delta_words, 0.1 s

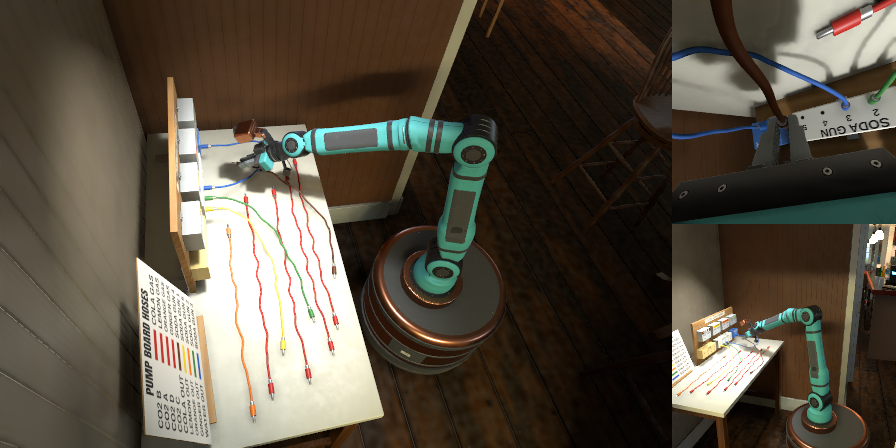R -185 1127 1047, -82 57 7, -9 1 -100, 13. Camera 1229, 10 81 58, 99 -12 0

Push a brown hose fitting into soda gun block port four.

R left 35 down 8 near 31 ccw 11 close 12
